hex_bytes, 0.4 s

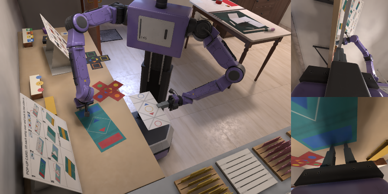R -293 906 864, -23 89 39, -86 0 -52, 29. L 157 900 899, -91 0 -41, 0 -100 0, 0. Base. Camera 1726, 6 68 73, 100 -8 0

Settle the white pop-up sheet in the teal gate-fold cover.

78C3C76EF741B4A518AF9800800800800800800FFF800800800
